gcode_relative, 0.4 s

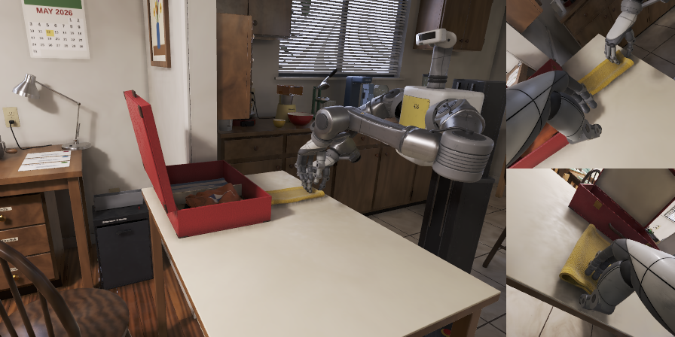R 476 -16 19, 13 6 -99, 91 38 14, 37, tips 14 25 134, 25 77 135, 6 78 135, -11 78 131. L 541 247 159, -2 7 -100, -39 92 7, 30, tips 15 -27 134, 25 -74 135, 6 -74 135, -12 -74 132. Base. Camera 749 1310 522, -1 -95 -30, -100 0 3

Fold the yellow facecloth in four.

T1 G91 G1 X0.7 Y0.0 Z-0.5 A0.0 B0.0 C0.0 S34.8
T1 M100 (thumb) 0.1 2.2 0.3
T1 M100 (index) -0.6 -3.6 -0.3
T1 M100 (middle) -0.1 -3.8 0.1
T1 M100 (ring) 0.0 -3.1 0.0
T2 G91 G1 X0.0 Y0.0 Z0.0 A0.0 B0.0 C0.0 S30.3
